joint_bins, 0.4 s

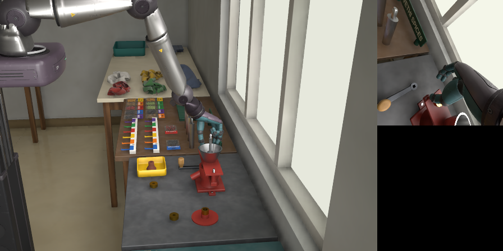R joints -4 84 11 73 6 -14 -40, 648 138 118, 10 -17 -98, 85 52 0, 45, tips 19 13 125, 24 73 125, 6 73 125, -10 40 66, -21 39 59. Torso joints 972. Base. Camera 423 -1216 751, 10 92 -38, 99 -10 0

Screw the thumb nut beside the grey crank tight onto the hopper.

141 129 134 125 116 132 126 82 126 132 127 128 128 128 128 128 128 128 128 128 128 128 128 128 128 128 128
